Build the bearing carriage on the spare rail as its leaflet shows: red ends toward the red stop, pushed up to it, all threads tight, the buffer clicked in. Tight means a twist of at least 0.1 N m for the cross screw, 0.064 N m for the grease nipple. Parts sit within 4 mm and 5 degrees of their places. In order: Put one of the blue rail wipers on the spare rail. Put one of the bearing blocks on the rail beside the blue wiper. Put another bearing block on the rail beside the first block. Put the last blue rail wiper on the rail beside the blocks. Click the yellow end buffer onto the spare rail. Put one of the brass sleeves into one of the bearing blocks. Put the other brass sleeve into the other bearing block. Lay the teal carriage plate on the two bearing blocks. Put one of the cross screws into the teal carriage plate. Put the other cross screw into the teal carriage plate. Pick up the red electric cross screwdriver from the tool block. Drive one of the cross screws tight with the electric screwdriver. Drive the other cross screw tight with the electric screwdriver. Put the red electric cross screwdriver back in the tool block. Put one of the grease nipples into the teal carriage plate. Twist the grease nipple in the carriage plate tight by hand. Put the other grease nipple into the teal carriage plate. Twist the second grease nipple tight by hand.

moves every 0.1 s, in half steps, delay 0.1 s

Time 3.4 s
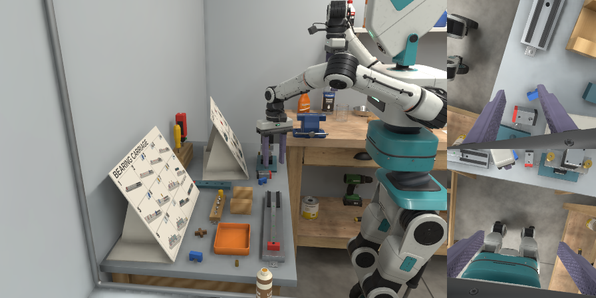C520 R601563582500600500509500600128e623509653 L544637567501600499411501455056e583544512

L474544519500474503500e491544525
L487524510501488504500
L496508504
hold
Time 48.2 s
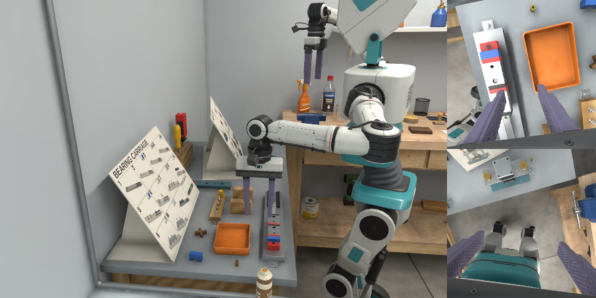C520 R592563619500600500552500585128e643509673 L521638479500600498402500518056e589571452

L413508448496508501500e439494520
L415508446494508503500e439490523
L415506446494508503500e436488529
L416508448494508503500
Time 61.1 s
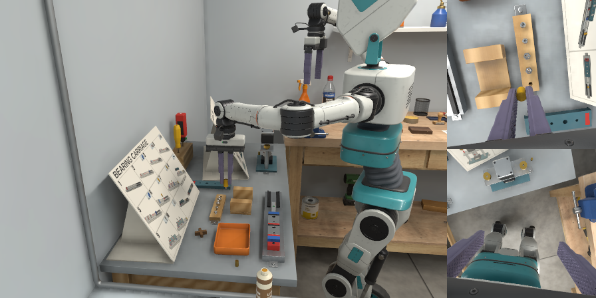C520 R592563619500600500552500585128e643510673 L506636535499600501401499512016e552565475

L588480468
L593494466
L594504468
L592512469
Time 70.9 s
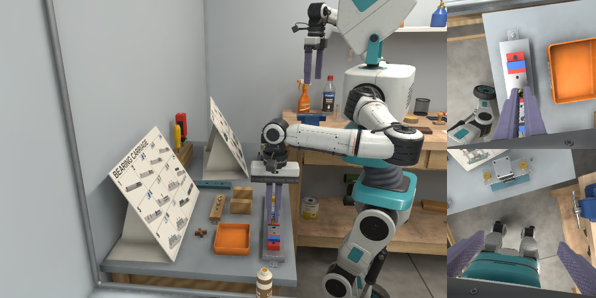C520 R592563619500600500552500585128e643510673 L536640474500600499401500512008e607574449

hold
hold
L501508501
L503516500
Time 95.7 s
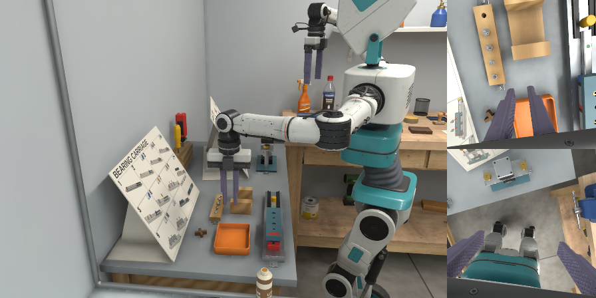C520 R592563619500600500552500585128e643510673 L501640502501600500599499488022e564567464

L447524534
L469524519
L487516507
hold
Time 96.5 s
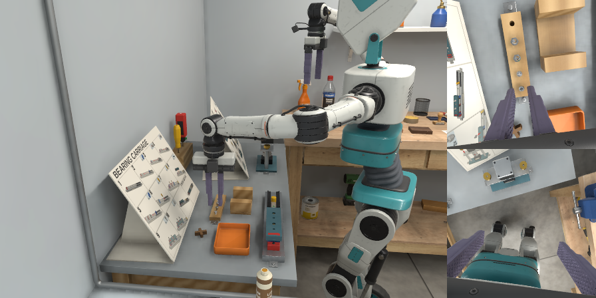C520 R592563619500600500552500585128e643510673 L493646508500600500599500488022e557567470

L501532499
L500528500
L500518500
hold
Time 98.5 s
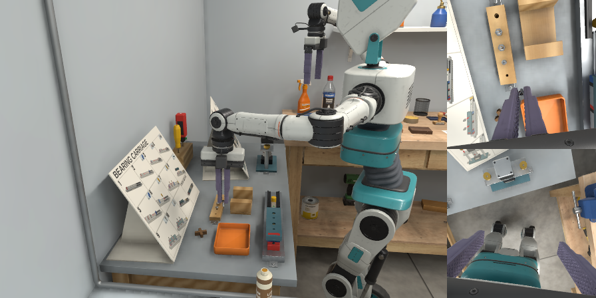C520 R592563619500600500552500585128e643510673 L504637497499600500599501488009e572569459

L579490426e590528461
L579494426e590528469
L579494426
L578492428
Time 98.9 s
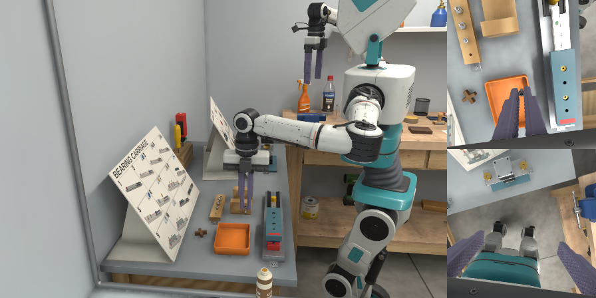C520 R592563619500600500552500585128e643510673 L521634481499600500599501488009e593575451

L572494431e582520490
L553504449
L532514469
L514512486
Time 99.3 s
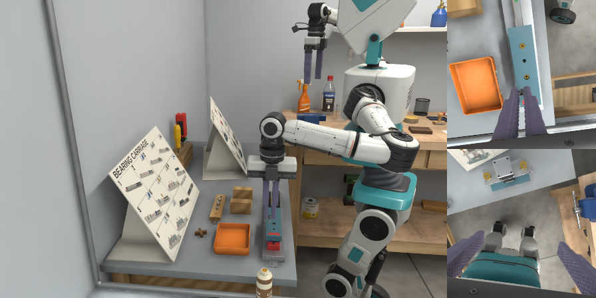C520 R592563619500600500552500585128e643510673 L534634468500600500599500488009e607578450

L504504496
hold
hold
L500508500
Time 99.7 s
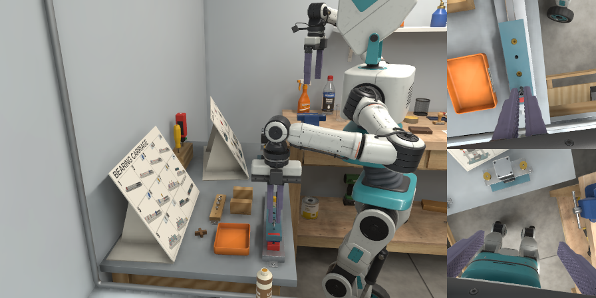C520 R592563619500600500552500585128e643510673 L536635467500600500599500488009e608578450

L500514500
L500514500
L500512500
hold
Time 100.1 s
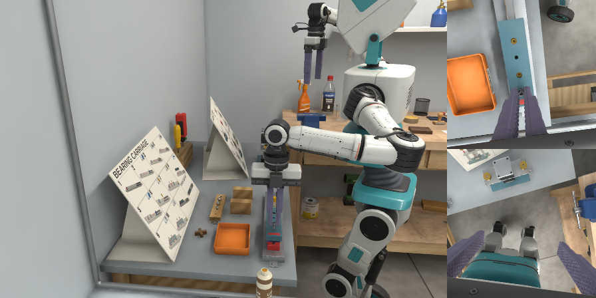C520 R592563619500600500552500585128e643510673 L536638467500600500599500488009e608578450

hold
hold
L500506500
L500510500
L500512500
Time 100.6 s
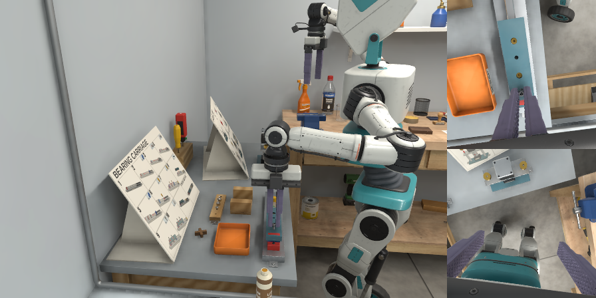C520 R592563619500600500552500585128e643510673 L536639467500600500599500488009e608578450

L500512500
hold
L500502500
hold
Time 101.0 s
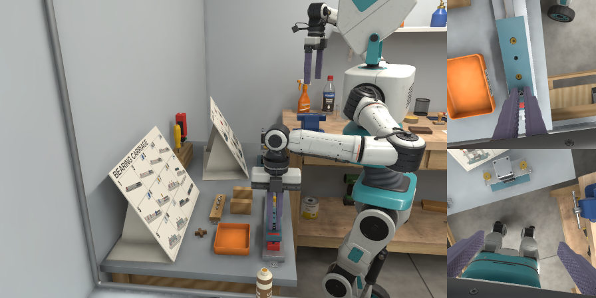C520 R592563619500600500552500585128e643510673 L536641467500600500599500488009e609578450

hold
L500502500500500500514
hold
hold
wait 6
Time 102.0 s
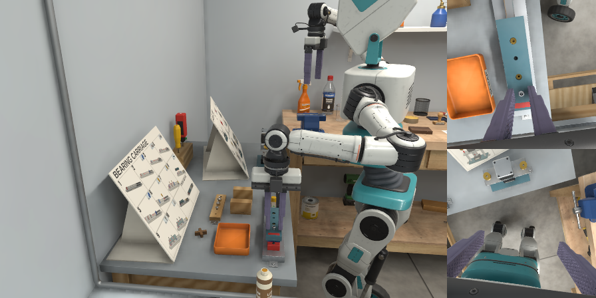C520 R592563619500600500552500585128e643510673 L536641467500600500599500488023e609578450

hold
L500482500
L496464504e494502500
L478464526e470500501
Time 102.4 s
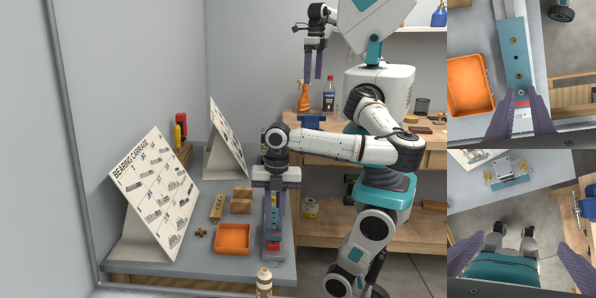C520 R592563619500600500552500585128e643510673 L535637467500600500599500488023e608578450

L460476547e442492503
L445492561e428486506
L437504570e419484511
L436510572
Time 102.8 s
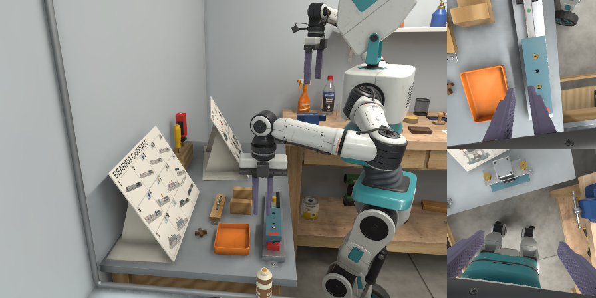C520 R592563619500600500552500585128e643510673 L524635480500600500599500488023e593576451

L436512572
L436512572
L436512572
L436512572
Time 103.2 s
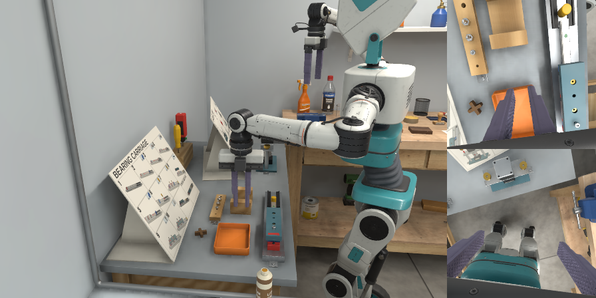C520 R592563619500600500552500585128e643510673 L510637496501600499599499488023e574570458

L438514571
L438516571
L444518565
L460522547
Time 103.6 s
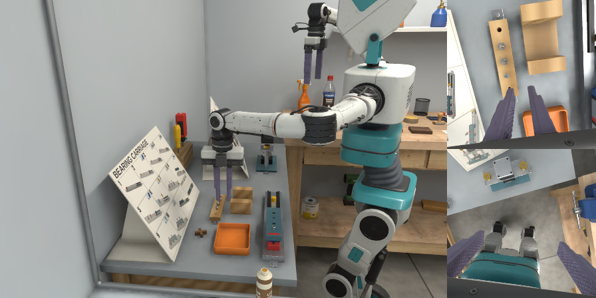C520 R592563619500600500552500585128e643510673 L497641512501600499599499488023e558566469

L477524525
L490516510
hold
L500500500
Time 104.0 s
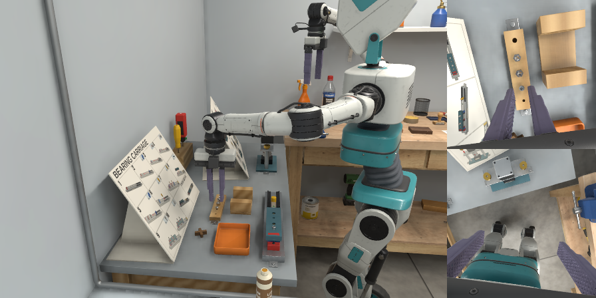C520 R592563619500600500552500585128e643510673 L494644515500600500599500488023e554566472

hold
L500502500
L500514500
L501528499
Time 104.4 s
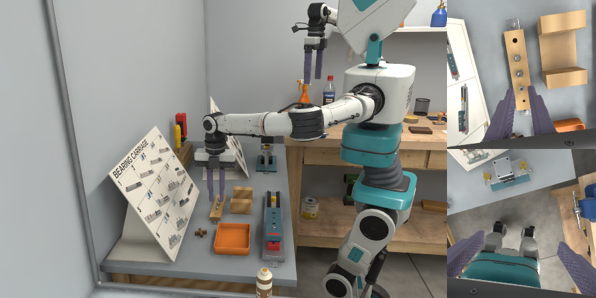C520 R592563619500600500552500585128e643510673 L494646515500600500599500488023e554566472

L501532499
L500528500
L500518500
hold
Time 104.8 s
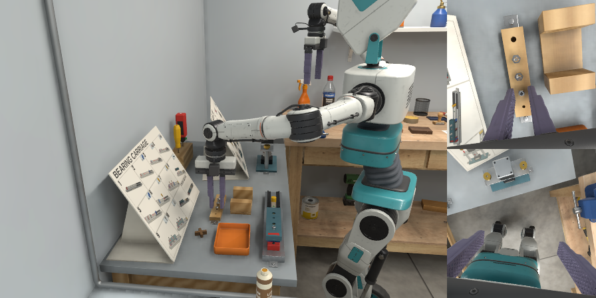C520 R592563619500600500552500585128e643510673 L494652515500600500599500488023e554567473

hold
L500500500500500500477
hold
hold
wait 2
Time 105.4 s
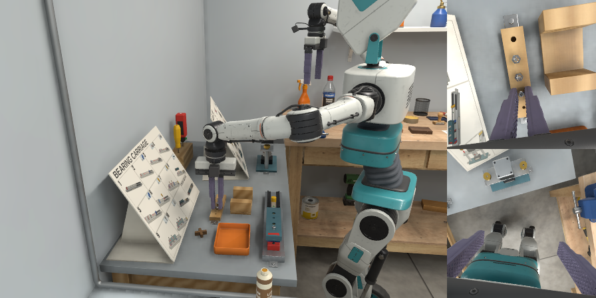C520 R592563619500600500552500585128e643510673 L494652515500600500599500488010e554567473

hold
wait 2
L500478500
L503456497
L520440483
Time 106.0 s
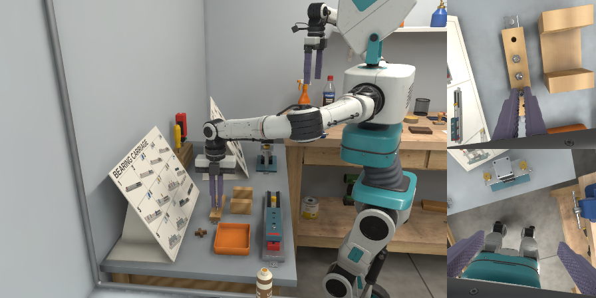C520 R592563619500600500552500585128e643510673 L494647515500600500599500488009e555566472

L540434470
L560448456
L575470445
L580484439e584524449
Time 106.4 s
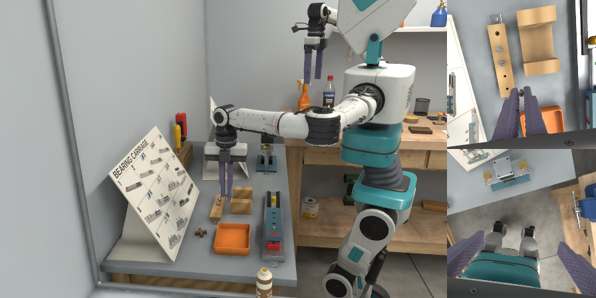C520 R592563619500600500552500585128e643510673 L506636506499600500599501488009e568567461

L582490438e586532456
L585496438e593534461
L583496439e592530469
L583494439e592528478
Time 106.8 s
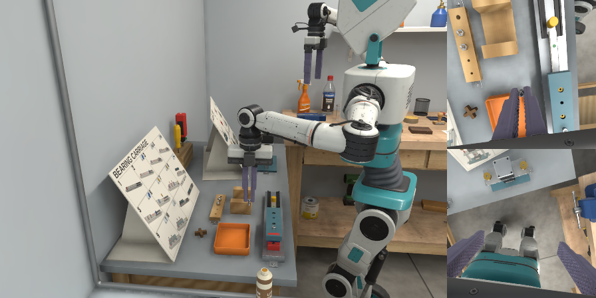C520 R592563619500600500552500585128e643510673 L524634492499600500599501488009e588575452

L577496442e591528485
L556506457
L534516475
L516512488
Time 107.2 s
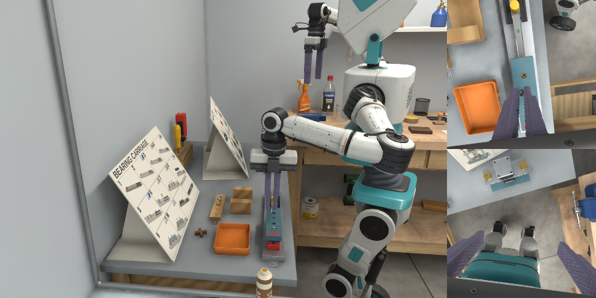C520 R592563619500600500552500585128e643510673 L537635482500600500599500488009e604579450

L504504496
hold
hold
L499508501
L499514501
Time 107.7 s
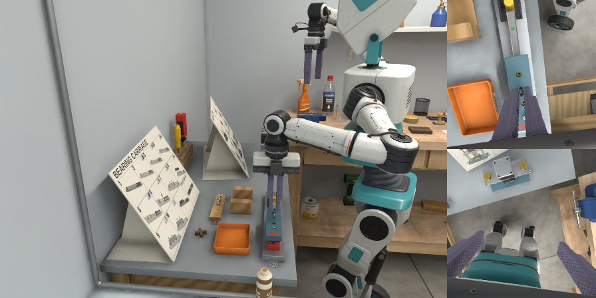C520 R592563619500600500552500585128e643510673 L538636482500600500599500488009e605579450

L499514499
L500512500
hold
L500502500
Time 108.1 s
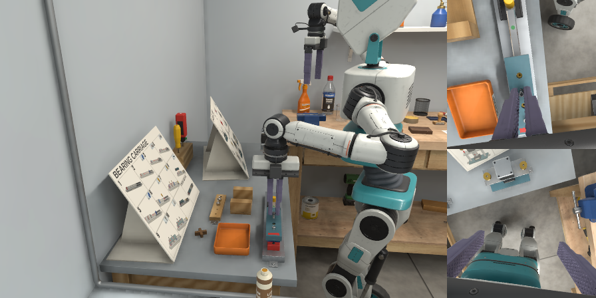C520 R592563619500600500552500585128e643510673 L537639482500600500599500488009e605579450

hold
hold
L500504500
L500510500
L500512500
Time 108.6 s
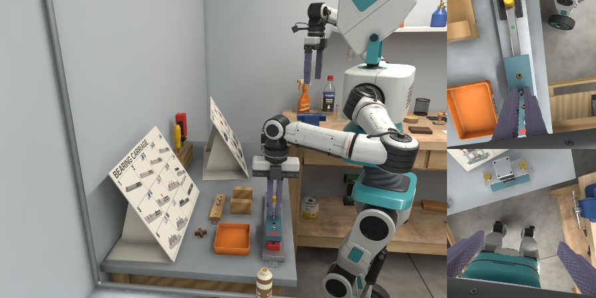C520 R592563619500600500552500585128e643510673 L537639482500600500599500488009e605579450

L500510500
L500506500
hold
hold
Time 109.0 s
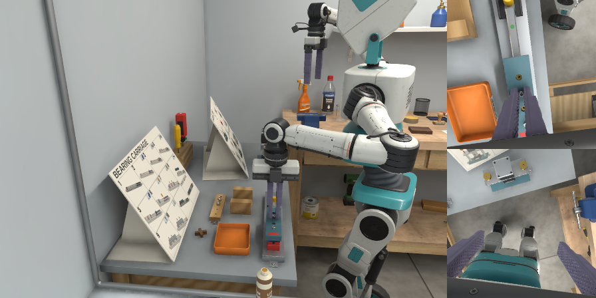C520 R592563619500600500552500585128e643510673 L538641482500600500599500488009e605578450

L500502500500500500514
hold
hold
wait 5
L500478500
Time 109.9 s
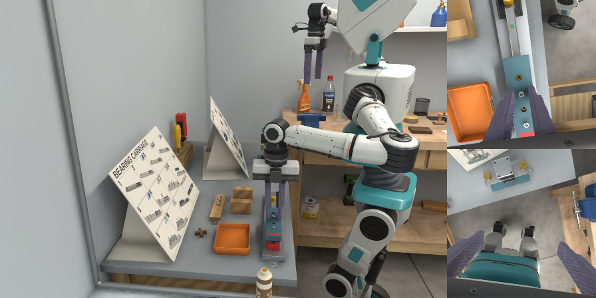C520 R592563619500600500552500585128e643510673 L538641482500600500599500488023e605578450

L496456501500506500540e490504501
L484452510500530500500
L469460516499556501500
L461468521497570503500
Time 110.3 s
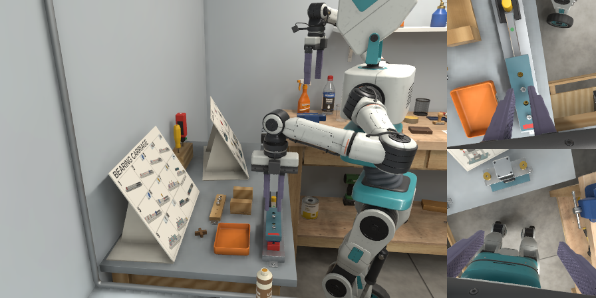C520 R592563619500600500552500585128e643510673 L535633483499600500596500472023e600577450

L459472520497574503500e453490506
L459474523497574503500e455494508
L459474523497574503500e452486510
L457474522496576501500e455486511
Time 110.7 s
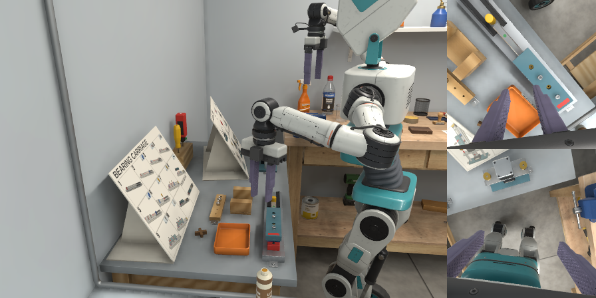C520 R592563619500600500552500585128e643510673 L526626488497600498566501425062e590574452

L459474520494576503500
L459474520494574503500
L460474522494574503500
L457474522494576503500
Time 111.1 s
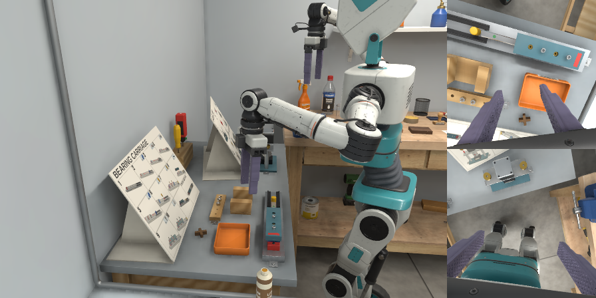C520 R592563619500600500552500585128e643510673 L517620493494600497514498401063e580571455

L459474520493576501500
L460474522493574501500
L459474523493574501500
L457474522493574501500
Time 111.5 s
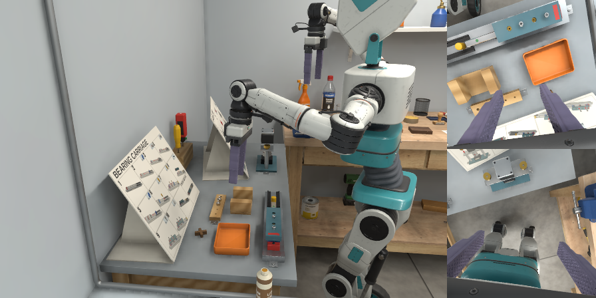C520 R592563619500600500552500585128e643510673 L508615498492600496458493410063e571567459

L457474522490574501500
L459474520490576501500
L460474522492576500500
L460474522489574500500
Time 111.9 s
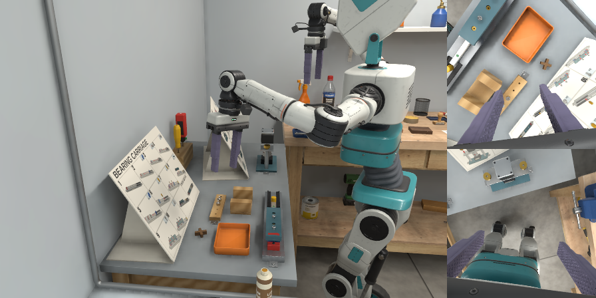C520 R592563619500600500552500585128e643510673 L498609503489599495415488448063e563565465

L457474522489574500500
L457474522489574500500e470480529
L460474522489574500500e474476528
L460472522489574500500
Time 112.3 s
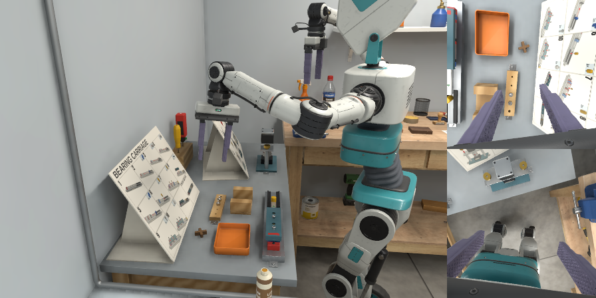C520 R592563619500600500552500585128e643510673 L489603508487599494401487503063e555560472

L457472522487574498500
L457474522486574500500
L459476520486574500500
L460474522486574500500
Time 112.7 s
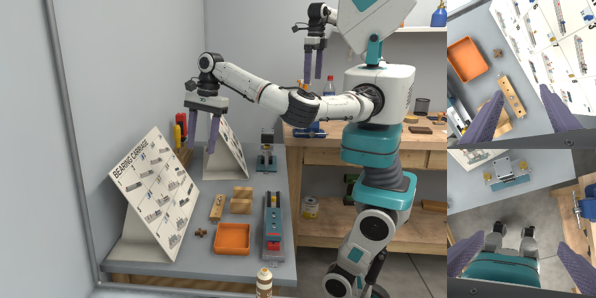C520 R592563619500600500552500585128e643510673 L480597513484598493419491557063e549556480

L460474522486570500500
L467480518489556500500
L477486511492540500500
L489492505494522500500
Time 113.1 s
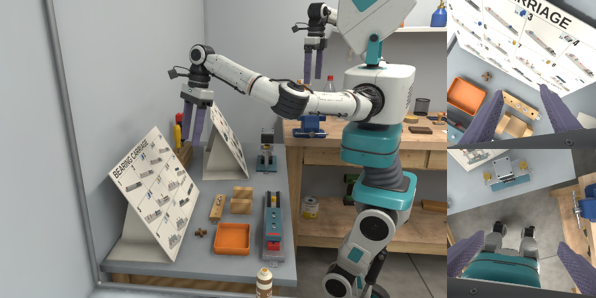C520 R592563619500600500552500585128e643510673 L472592517482598492454498589063e545553487

hold
hold
hold
hold
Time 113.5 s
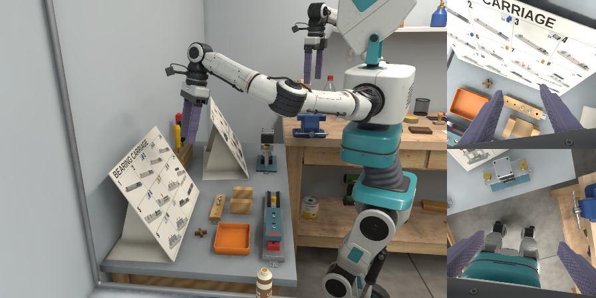C520 R592563619500600500552500585128e643510673 L471591517481598492459500591063e544553487

B500500499
B503500492
B507500480
B512500466
L497500506 B517499453
